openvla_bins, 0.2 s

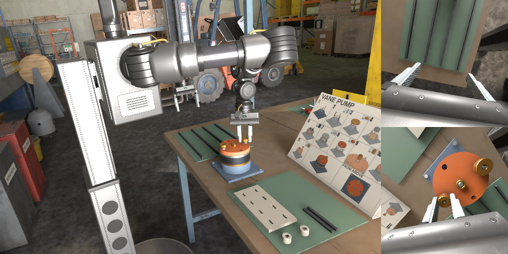R 223 48 1059, 11 93 36, -97 2 22, 28. L -14 -111 1453, 20 97 14, -92 23 -30, 110. Base. Camera 575, -11 -92 -37

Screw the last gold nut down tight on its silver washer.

128 128 128 133 176 147 0 128 128 128 128 128 128 255 128 128 128
